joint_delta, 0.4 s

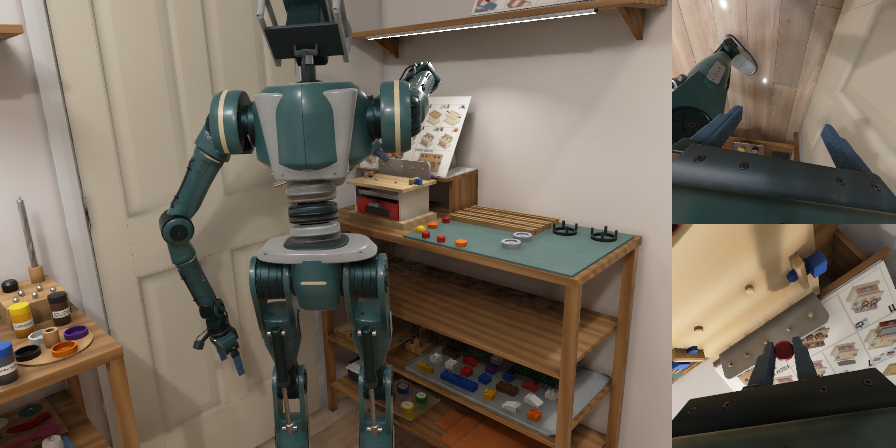R joints 108 15 -124 92 -119 85 -37, 588 -161 1082, 58 -50 -64, 78 56 28, 25. L joints -10 35 -55 52 -130 10 147, 131 327 514, 14 -14 -98, 72 70 0, 110. Torso joints 491. Base. Camera -1325 -215 1387, 95 12 -28, 11 -99 -6

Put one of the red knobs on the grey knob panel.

R417395463336450479315476 L495501508506491504504500 T499 B500500500
